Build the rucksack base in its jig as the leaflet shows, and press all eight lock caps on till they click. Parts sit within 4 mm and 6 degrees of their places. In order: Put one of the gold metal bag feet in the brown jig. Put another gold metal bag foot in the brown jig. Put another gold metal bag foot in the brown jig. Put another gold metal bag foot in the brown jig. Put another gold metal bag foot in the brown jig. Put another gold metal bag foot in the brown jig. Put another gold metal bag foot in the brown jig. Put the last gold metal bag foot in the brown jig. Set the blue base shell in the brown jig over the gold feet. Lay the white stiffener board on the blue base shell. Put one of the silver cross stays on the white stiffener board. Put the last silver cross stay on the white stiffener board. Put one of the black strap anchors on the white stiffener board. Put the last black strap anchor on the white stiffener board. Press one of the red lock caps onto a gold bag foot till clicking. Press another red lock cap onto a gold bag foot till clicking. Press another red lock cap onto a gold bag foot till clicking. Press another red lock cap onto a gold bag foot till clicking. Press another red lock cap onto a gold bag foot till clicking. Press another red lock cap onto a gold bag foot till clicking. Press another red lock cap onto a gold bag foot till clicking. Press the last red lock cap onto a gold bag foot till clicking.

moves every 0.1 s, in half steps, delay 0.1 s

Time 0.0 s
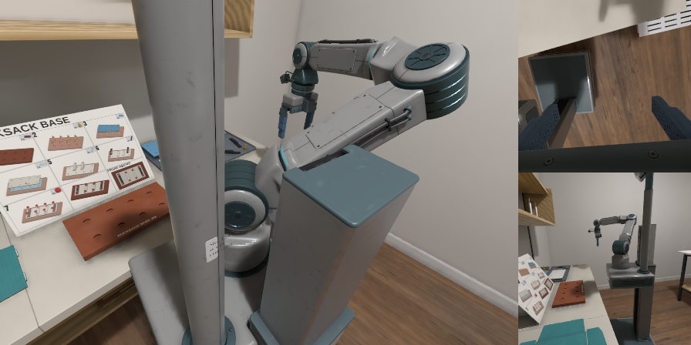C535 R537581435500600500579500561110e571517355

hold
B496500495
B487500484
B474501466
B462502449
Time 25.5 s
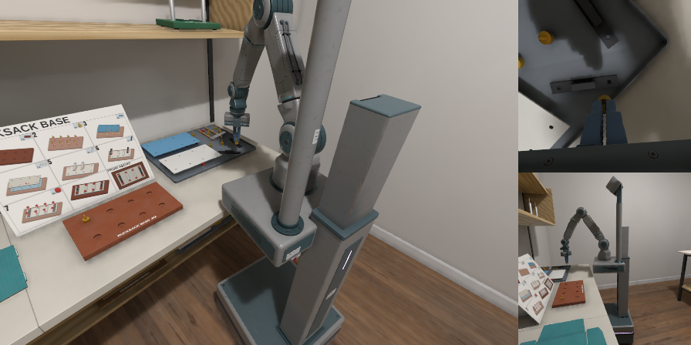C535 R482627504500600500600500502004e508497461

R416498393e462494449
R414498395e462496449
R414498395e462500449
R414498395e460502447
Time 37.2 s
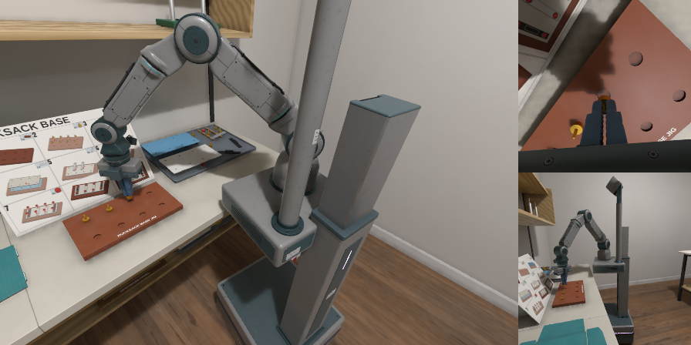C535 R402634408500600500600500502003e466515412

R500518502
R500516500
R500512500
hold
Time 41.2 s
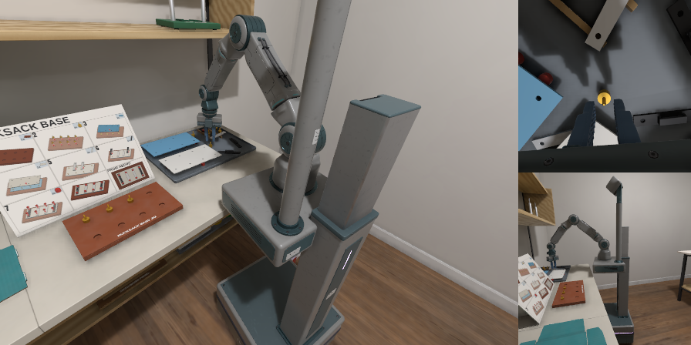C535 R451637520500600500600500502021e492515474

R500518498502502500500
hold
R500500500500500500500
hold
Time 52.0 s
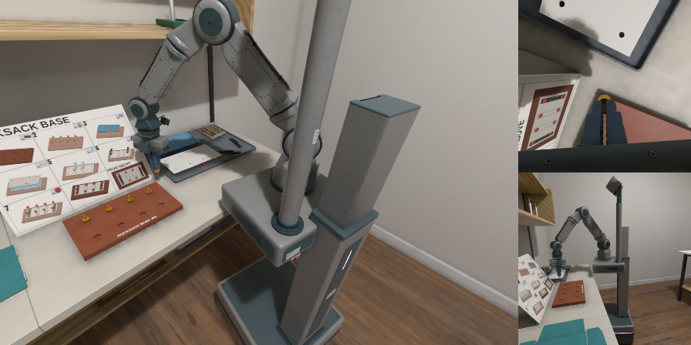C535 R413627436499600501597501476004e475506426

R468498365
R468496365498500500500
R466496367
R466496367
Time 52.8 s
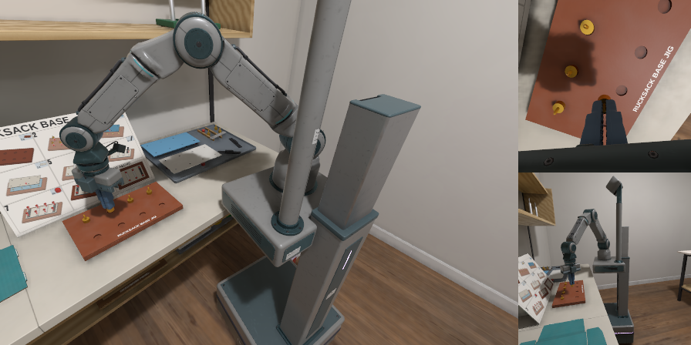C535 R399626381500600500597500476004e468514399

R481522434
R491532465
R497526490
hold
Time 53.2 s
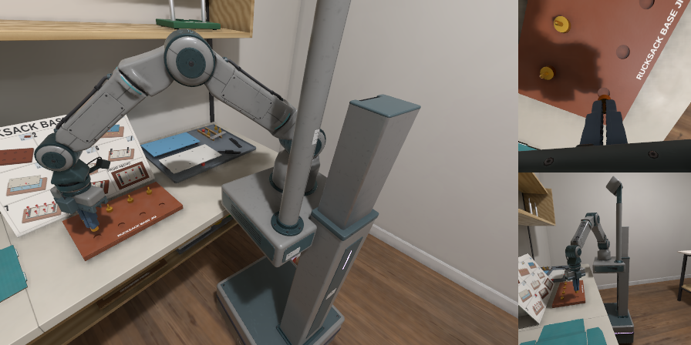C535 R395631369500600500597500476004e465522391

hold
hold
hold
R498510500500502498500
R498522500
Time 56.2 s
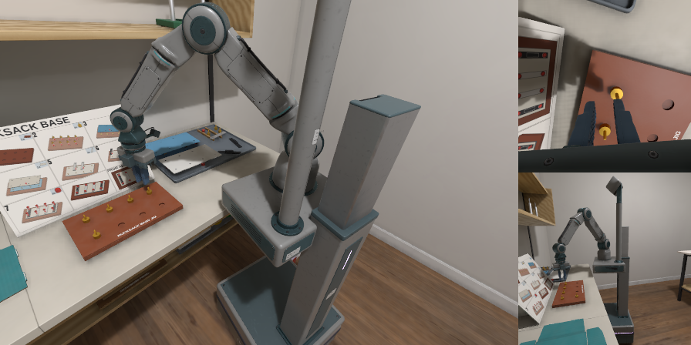C535 R410630425500600500592500461021e471509418

R532500627500512498500
R532500627500512500500
R534500627502510500500
R534498629502510500500e515504569
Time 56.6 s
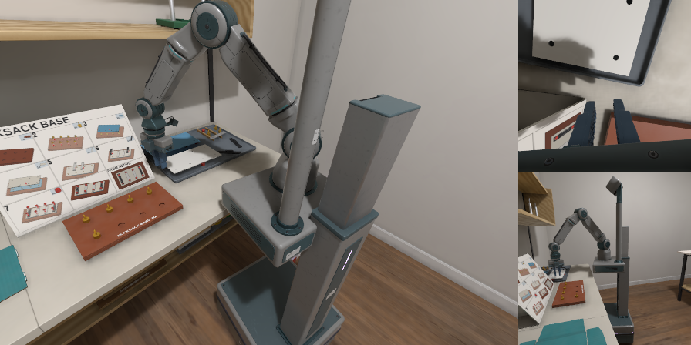C535 R417630451500600500589500454021e474508431

R532500629500510500500
R532500629500510500500
R532500627500510500500
R530498627500510500500
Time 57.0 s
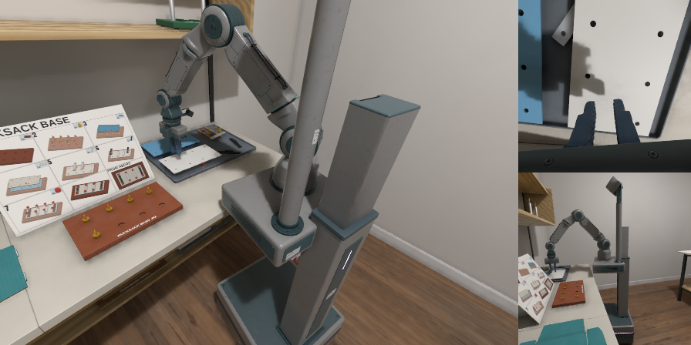C535 R424630478500600500585500447021e477509445

R532500629500510500500
R532500629502510500500
R532500627502510500500
R532500627500510500500
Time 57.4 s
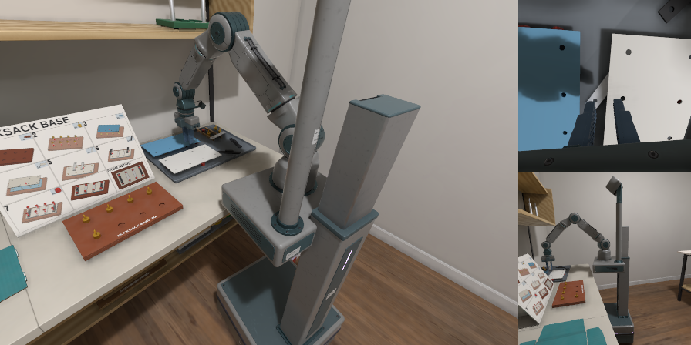C535 R431630504500600500581500441021e479514458

R532500629500510500500
R532500629500512500500
R533500625502512500500
R531504617502510500500
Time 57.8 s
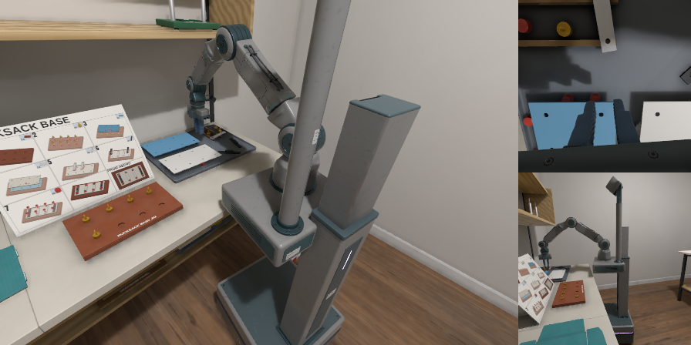C535 R438630530501600500576499435021e482523472

R526508600502508502500
R519520570
R511526539500502500500
R503520516
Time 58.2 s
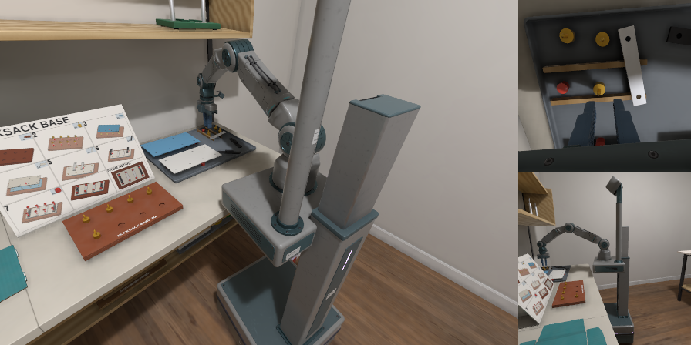C535 R444632551500600500572500431021e485534483

hold
hold
R500500498
hold
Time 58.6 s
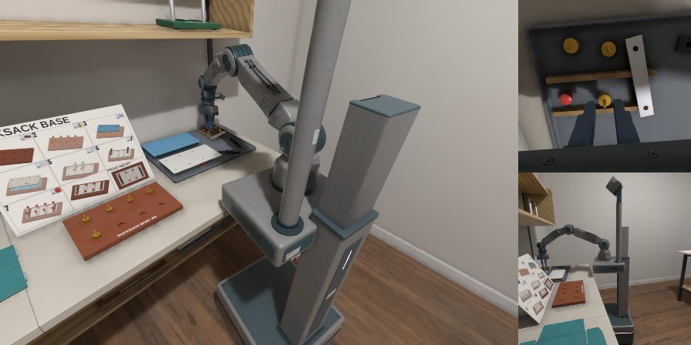C535 R444634553500600500572500431021e484537485

hold
R496512496500502502500
R494526494
R494534496
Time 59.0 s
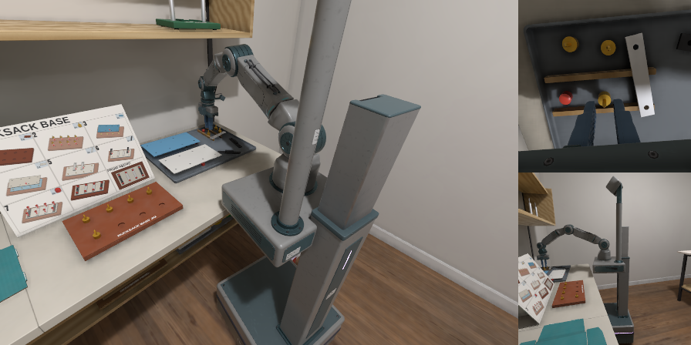C535 R444636552500600500572500430021e484537485

R496530498
R500518500
hold
hold
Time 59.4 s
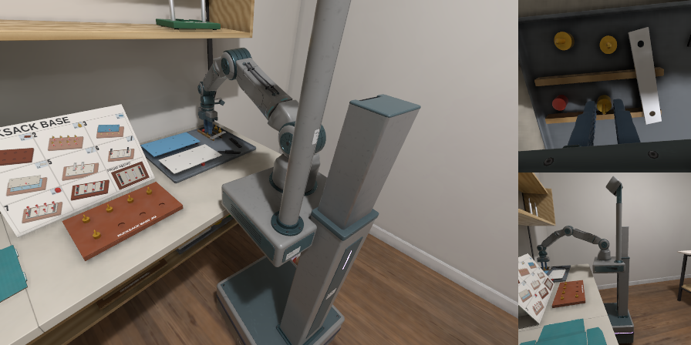C535 R443641552500600500572500430021e483540486

R500500500500500500479
hold
hold
hold
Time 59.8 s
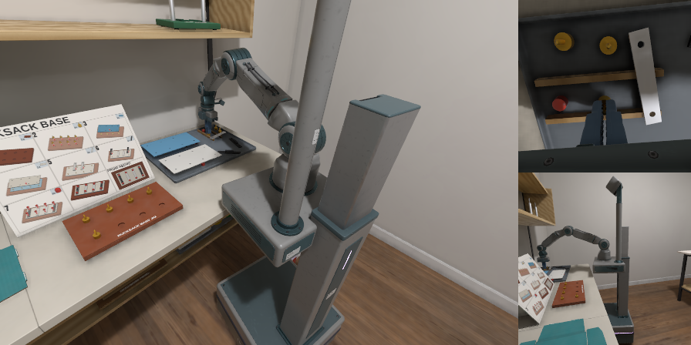C535 R443641552500600500572500430003e483540486

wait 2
R500474500
R498448494
R493432465
R485438429
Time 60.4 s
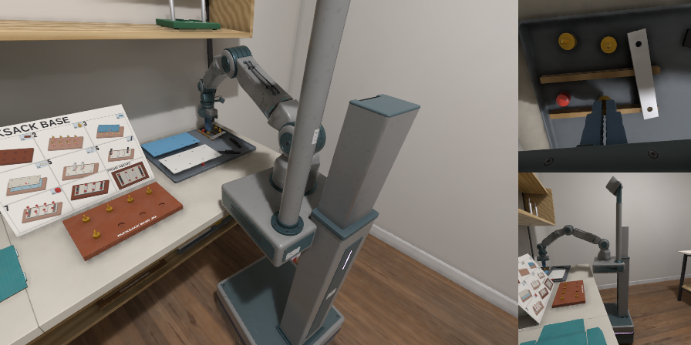C535 R443636552500600500572501430003e484537485

R478458396
R475482376
R474496368
R472498367
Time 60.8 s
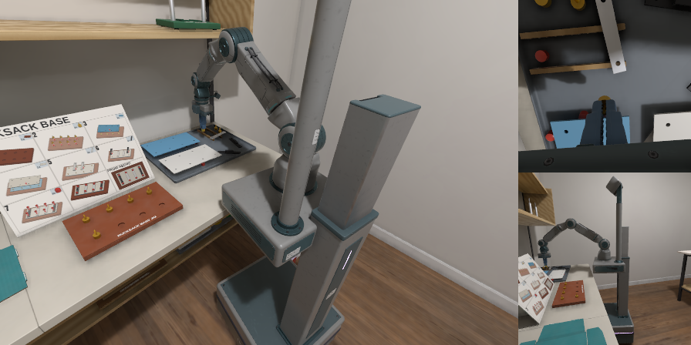C535 R439628533499600501572501430003e483522472

R474498368
R474498368
R474498368e493466435
R472498367
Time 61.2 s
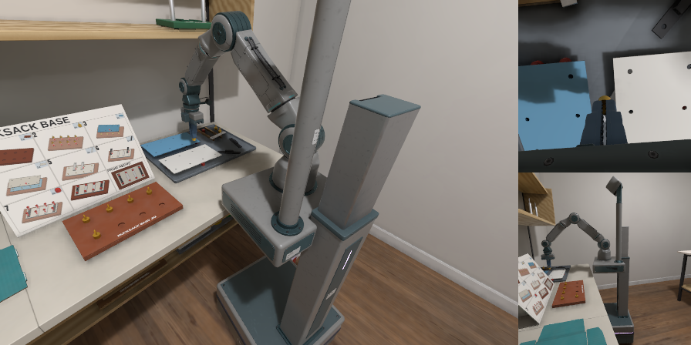C535 R433627505499600501572501430003e480512457

R474498370
R472498367
R474498368498500498500
R472496367
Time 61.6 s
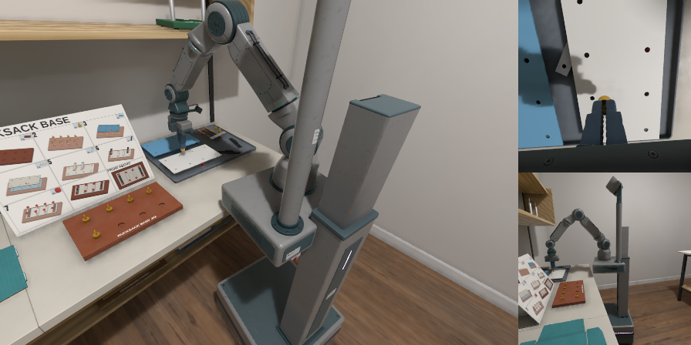C535 R427627478499600500572501430003e479506443

R474498368
R474498368
R474498370
R472498369
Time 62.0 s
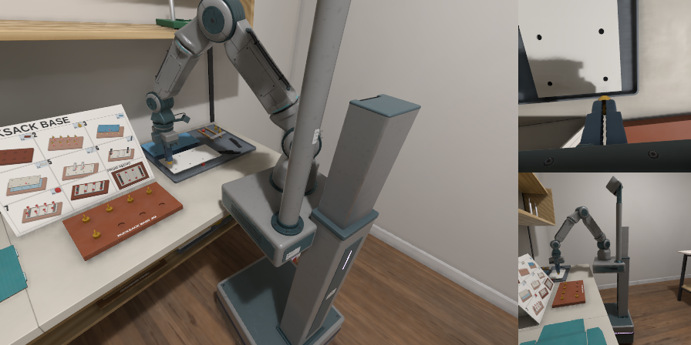C535 R421627451500600500572500430003e477504428

R474498368
R474498368
R474498370
R472498369
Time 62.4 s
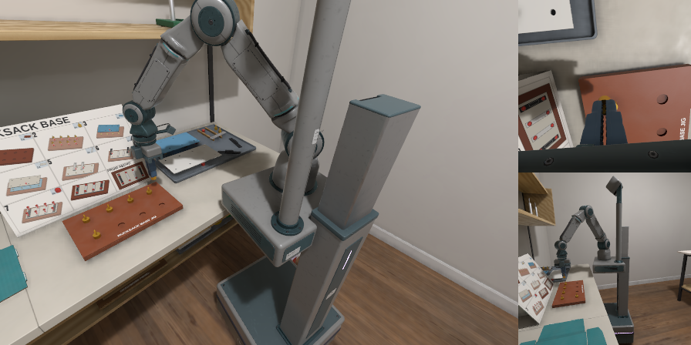C535 R415626424500600500572500430003e476505414

R472498367
R474500370
R477504384
R481512402
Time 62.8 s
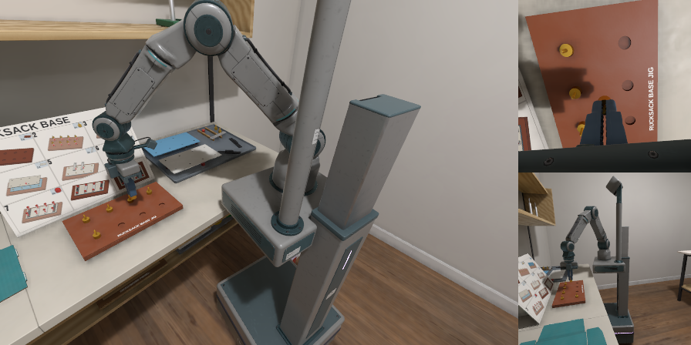C535 R409626396500600500572500430003e474508400

R487524435
R493534465
R497526490
hold
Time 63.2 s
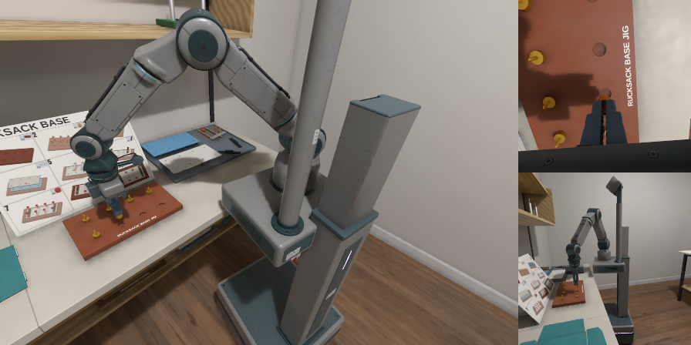C535 R406631382500600500572500430003e471514392

hold
hold
R502510502
R502522502500498500500e490510505
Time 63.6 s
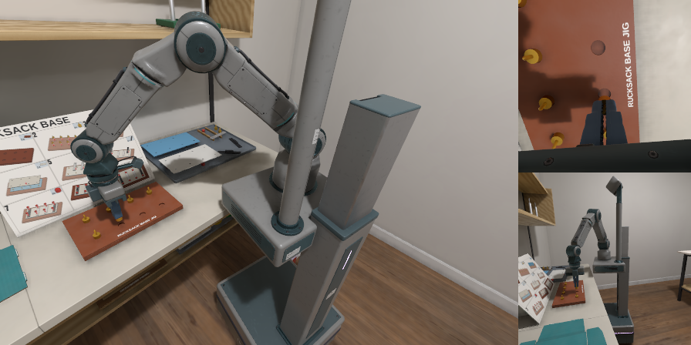C535 R406632381500600500572500430003e471515391

R502526500e486514505
R500522500
R500518500
R500516500
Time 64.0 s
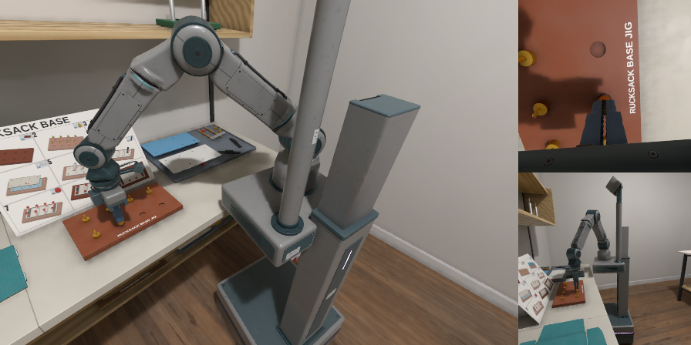C535 R406636381500600500572500431003e469517392

R500510500
hold
hold
R500500502500500500515
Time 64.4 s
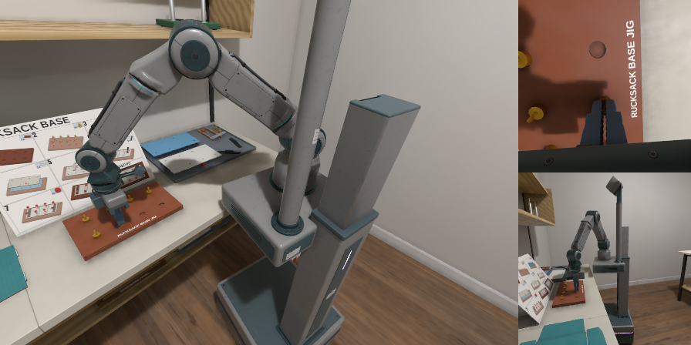C535 R406639381500600500572500431003e468518392

hold
hold
hold
R502484502
R502460506
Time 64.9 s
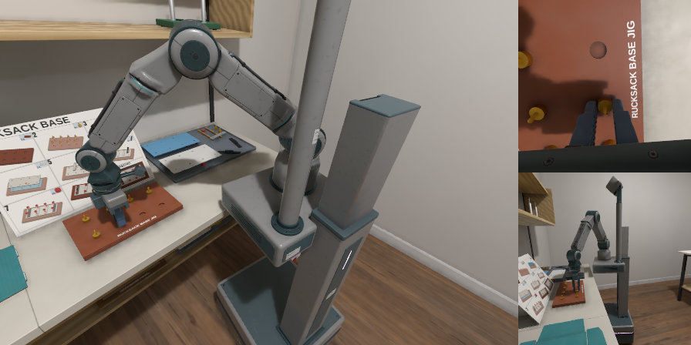C535 R406639382500600500572500431018e468518392

R509450535500494500500
R524464582500484500500
R533484619500476500500
R536494633500472500500
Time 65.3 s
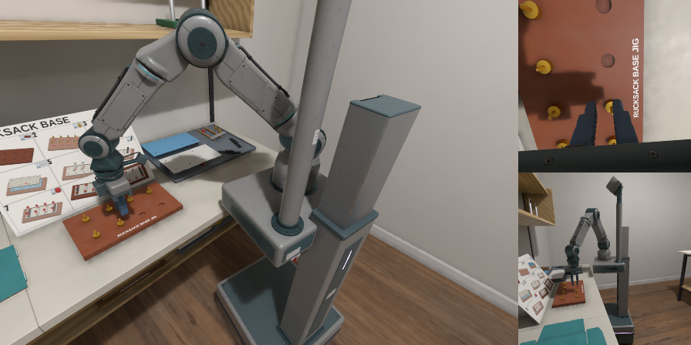C535 R408631389500600500576500435018e471512397

R538498635500472500500
R538500635500472500500
R538500635500472500500
R536498633502472500500
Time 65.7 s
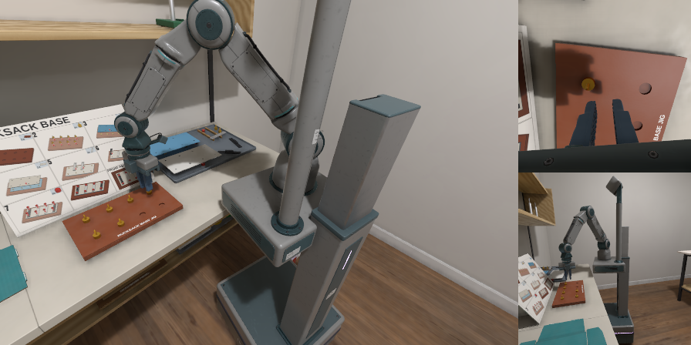C535 R416630417500600500587500451018e474506414

R536498635502472500500
R536500635500472500500
R538500635500472500503
R538500635500472500500
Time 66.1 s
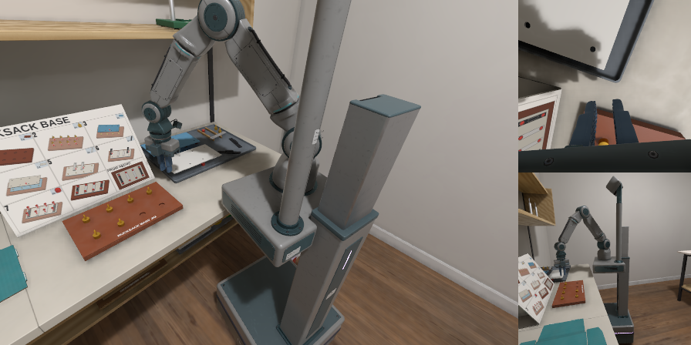C535 R424630445499600500595500469018e478504430

R536498633500472500500
R536500635500472500500
R536500635502472500500
R538500635502472500500
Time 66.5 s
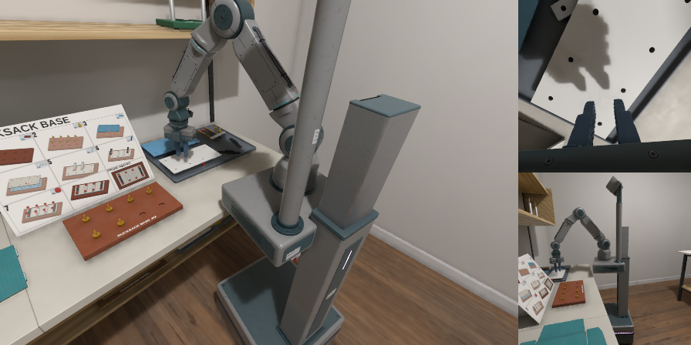C535 R432630472499600500599500489021e483504447

R536498635500472500500
R536500635500472500500e534526583
R536500637502472500500
R538500635502474500500
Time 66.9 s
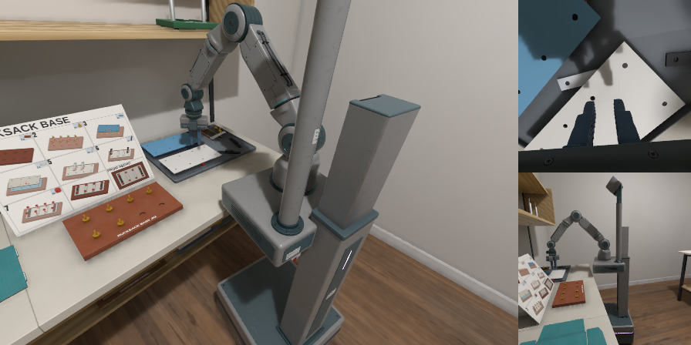C535 R440630500500600500600500509021e489509463

R536498633500474500500
R536498635500472500500
R536500635500472500500
R538500635502472500500
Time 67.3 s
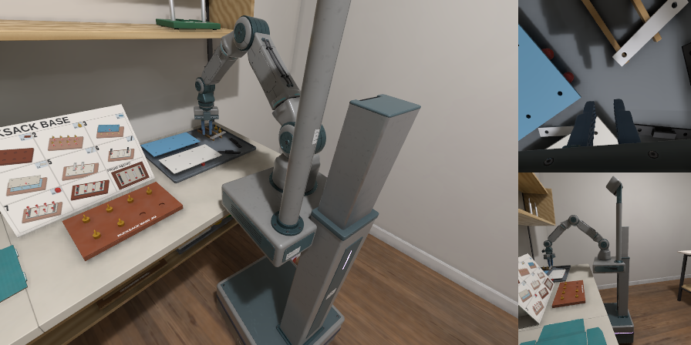C535 R448630528500600500596500528021e496517479

R536502629502474502500
R533504621500476502500
R527514596500480500500
R515526561502486500500
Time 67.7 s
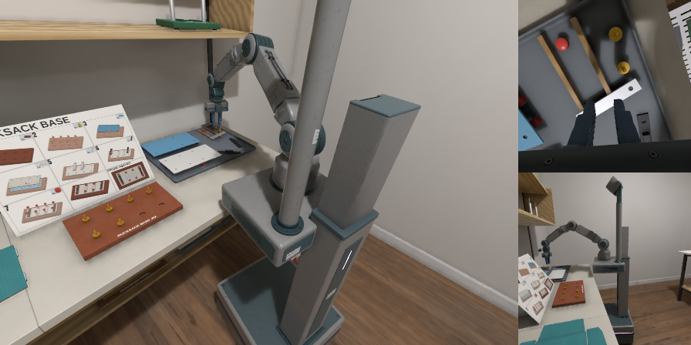C535 R455630555499600499589501546021e501530492

R506524529
R501512510
hold
hold
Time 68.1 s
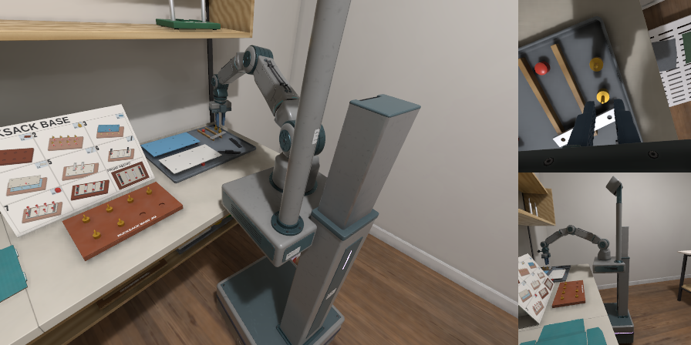C535 R458634563500600500586501551021e502538497

hold
hold
R498514498
R498528496500498498500
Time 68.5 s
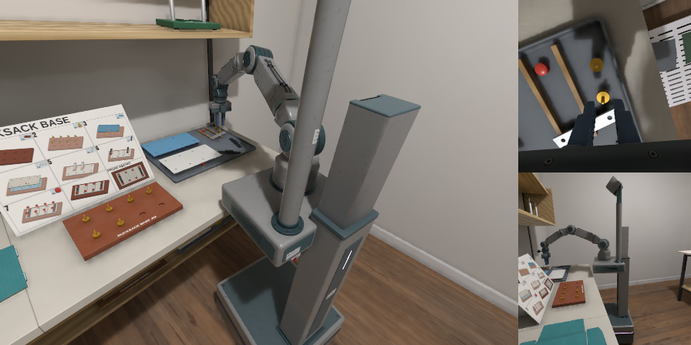C535 R458634563499600500586500551021e502538497

R498536496
R498532498
R500520500
hold
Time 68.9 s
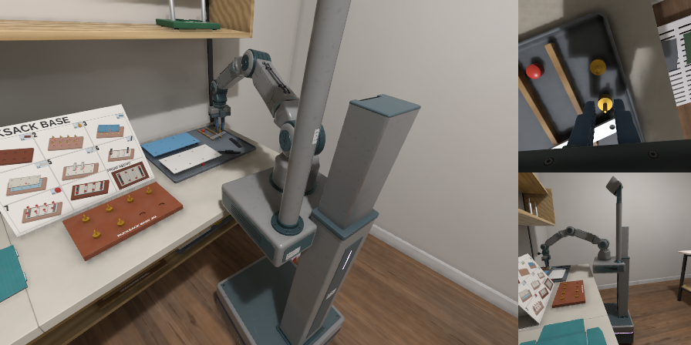C535 R457641563500600500585500552021e501541498

hold
R502500500500500500479
hold
hold
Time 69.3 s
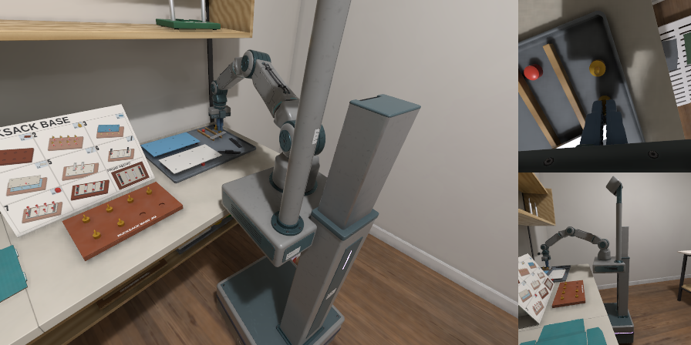C535 R457641563500600500585500552003e500542498

hold
hold
hold
R500474500
R498448494
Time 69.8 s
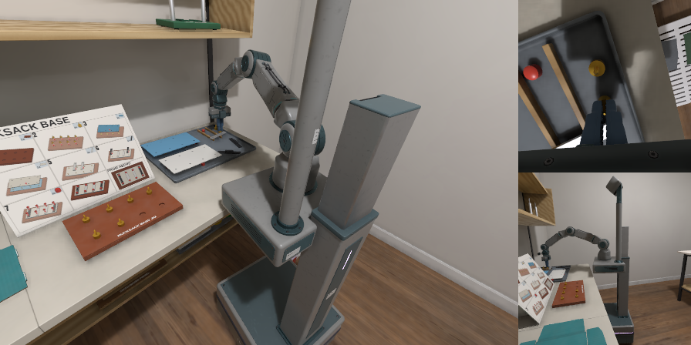C535 R457641563500600500585500552003e500542498

R493430465
R485436429
R476456398
R471482377
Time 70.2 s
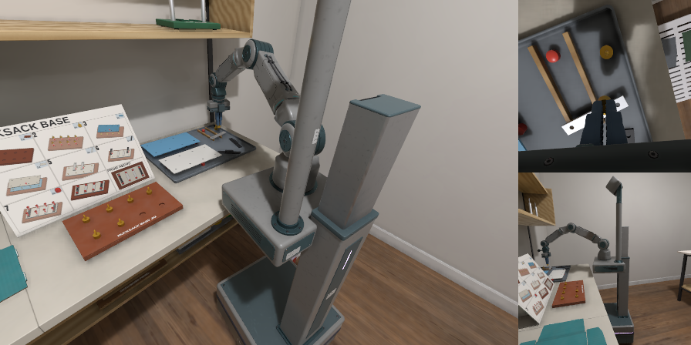C535 R456630556500600500586500552003e501530492

R470498369
R470498367e490444443
R470498367
R470498367
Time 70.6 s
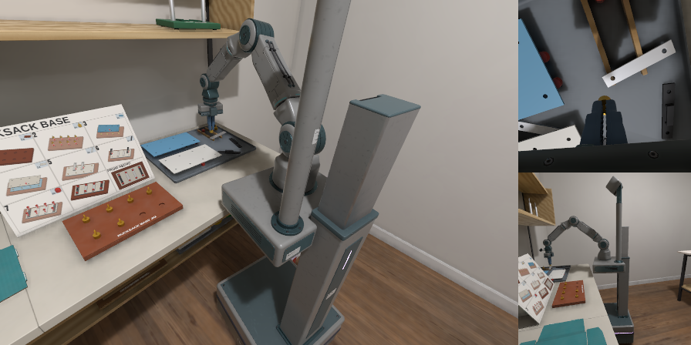C535 R450627530500600501586499552003e499516480

R472498369
R472498369
R472498369
R470498369
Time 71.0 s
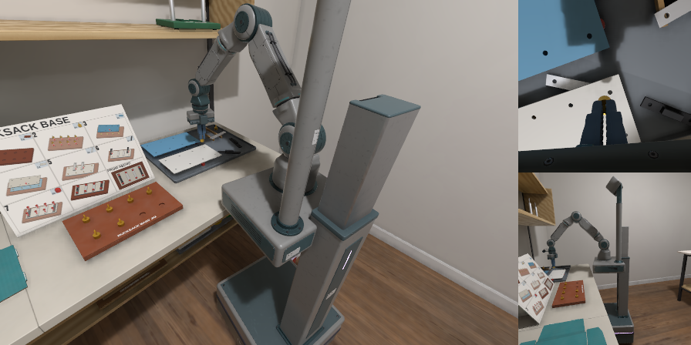C535 R443627503500600501586500552003e495507467

R470498369
R470498369
R472498367
R472496367498500500500
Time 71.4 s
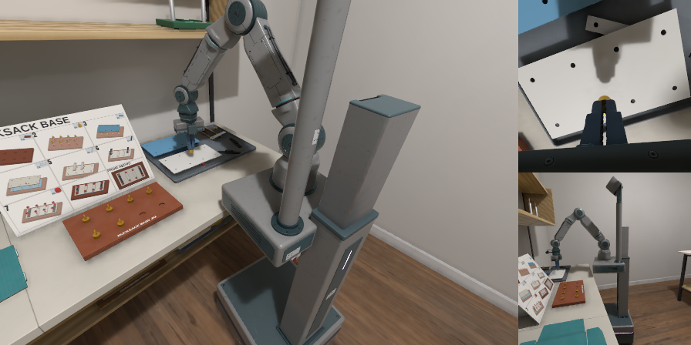C535 R437627476500600501586500552003e491502454

R470498369
R470498369
R472498369
R472498369
